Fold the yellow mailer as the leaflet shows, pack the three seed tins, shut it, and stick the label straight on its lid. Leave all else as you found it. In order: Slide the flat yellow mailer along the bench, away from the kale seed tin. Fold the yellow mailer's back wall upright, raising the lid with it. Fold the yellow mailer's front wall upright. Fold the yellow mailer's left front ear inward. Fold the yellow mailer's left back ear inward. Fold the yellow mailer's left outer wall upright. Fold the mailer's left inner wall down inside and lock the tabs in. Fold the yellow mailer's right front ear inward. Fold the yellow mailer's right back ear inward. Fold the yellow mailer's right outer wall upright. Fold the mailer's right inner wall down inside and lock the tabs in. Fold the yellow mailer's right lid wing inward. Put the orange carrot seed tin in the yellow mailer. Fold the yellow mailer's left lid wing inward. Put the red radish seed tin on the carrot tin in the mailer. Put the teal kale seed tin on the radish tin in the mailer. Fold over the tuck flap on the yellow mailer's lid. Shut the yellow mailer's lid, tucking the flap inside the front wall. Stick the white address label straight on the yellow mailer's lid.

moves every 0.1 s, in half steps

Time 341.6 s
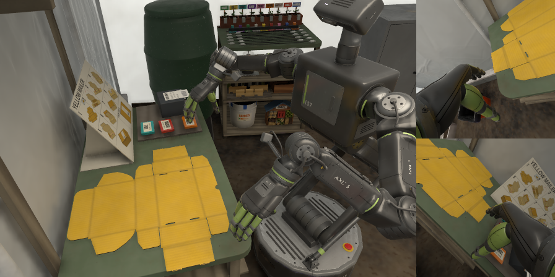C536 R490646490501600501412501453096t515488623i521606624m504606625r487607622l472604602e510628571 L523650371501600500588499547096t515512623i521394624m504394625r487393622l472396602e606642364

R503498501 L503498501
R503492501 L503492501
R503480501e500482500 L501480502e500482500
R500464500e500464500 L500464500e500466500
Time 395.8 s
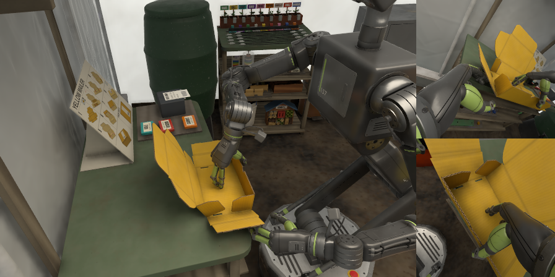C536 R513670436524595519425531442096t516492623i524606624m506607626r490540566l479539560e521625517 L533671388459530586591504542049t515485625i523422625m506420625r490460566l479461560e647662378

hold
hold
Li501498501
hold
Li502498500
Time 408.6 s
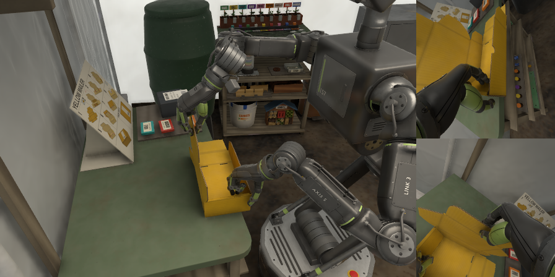C536 R484618425496600499402496481000t515538624i522551625m506551624r489543556l478541551e515586506 L519665404479596481568500426042t515481625i524426625m507420625r490459566l479461560e598649354

L495504496495512503500i500505500
L495504496495512503500t500495500i500499500m500501500
L496504498495512503500t500495500i500499500
L496504498496512505500t500495500
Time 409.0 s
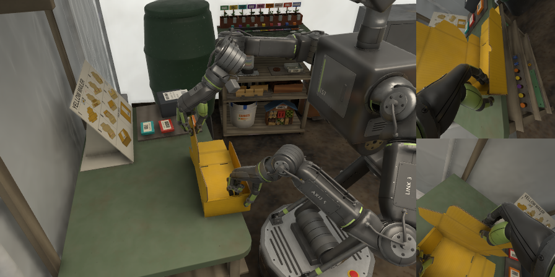C536 R484618425496600499402496481000t515538624i522551625m506551625r489543556l478541551e515586506 L518666403475595480561499421036t515475625i524427625m507420626r490459566l479461560e598648353

L494504499496512505500t500495500
L495504496493512505500t500495500
L495504496493512505500t500496500
L493504497496512505500t500496500
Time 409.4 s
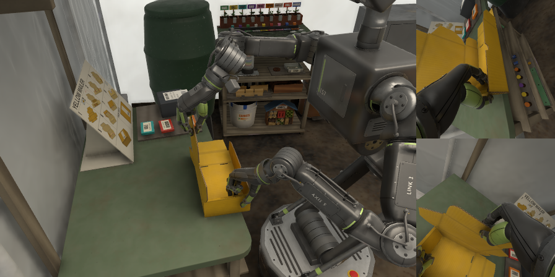C536 R484618425496600499402496481000t515538624i522551625m506551625r489543556l478541551e515586506 L516667403469593479553499415031t515470625i524426625m507420626r490459566l479461560e599647352

L494504499496512505500t501493498i499505500m500505499l500500499
L494504499495512503500i499505499r500500499
L493504497495512503500t500493498i499506499m500505499r500500498l500499498
L493502497495512506500t500492498r500500497
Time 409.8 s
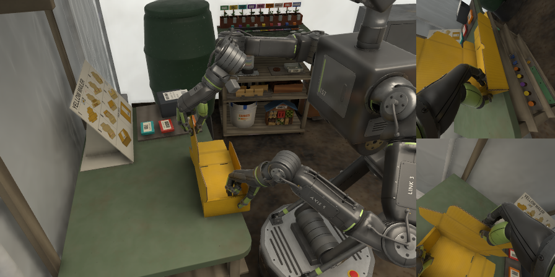C536 R484618425496600499402496481000t515538624i522551625m506551625r489543556l478541551e515586507 L515668402465592480545497411025t515467624i524429625m507425625r490459565l479461559e599646351

L494502499495512506500t500492497i499505499m500502499l500499498
L494502499496514505500t500491497m500502499r500500498l500500498
L493502500496514505500t500491497i499505499m500503499
L493502500496512505500t500491497i500505499r500499499
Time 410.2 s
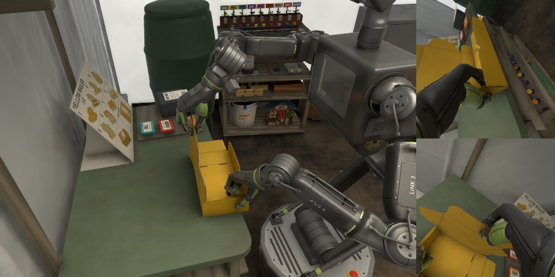C536 R484618425496600499402496481000t515538624i522551625m506551625r489543556l478541551e515586507 L514669401460589480536496407020t515464623i523430625m507428624r490459562l479460556e599645349

L494504499495512503500t500490497i500506499r500499499l500500499
L494506499495512503500t500489497m499502500
L493506497496512505500i499507499r500500499
L492508496495512506500t500487496i499508499m500502500l501499499
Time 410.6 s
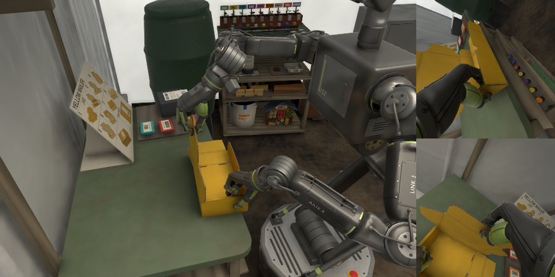C536 R484618425496600499402496481000t515538624i522551625m506551625r489543556l478541551e515586507 L513669401455588482528495404018t516464623i524430625m506430624r490459561l478460555e599644349

L493508497495510503500t500486495i499509498m500503499r500500499
L491508497496506501500t500485494i499510498m500503499
hold
L493508497t499483494i499511498m500503499r499500499l500500499
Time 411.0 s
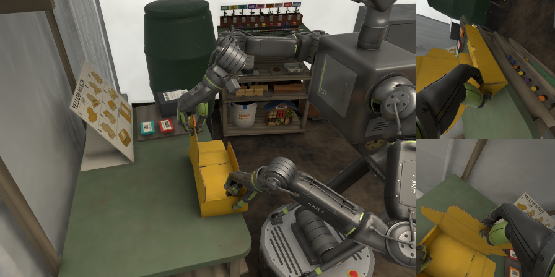C536 R484618425496600499402496481000t515538624i522551625m506551624r489543556l478541551e515586507 L512669401453586483523493403017t516463623i524430625m506431623r490459560l479459555e598643348

hold
Lt500481493i499512498m500504499r500499498l500500499
Lt500480492i499513498m500505499
hold
Lt500478491i499514497m500506498l500500499
Lt500477490i499514496r500500499
hold
Lt500475489i498515496m500507497l500499499
hold
Lt500473488i498516496m500508497r499499499
Rt501520492i499490496 Lt501472487m500509497
L496508501
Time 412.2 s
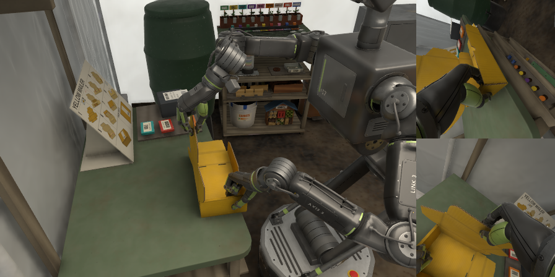C536 R484618425496600499402496481000t515538624i523551625m506551624r489543556l478541551e515586506 L512669401453586483523493403017t516463623i523431625m506432623r490457557l478458552e599643348

hold
L497508502
hold
hold
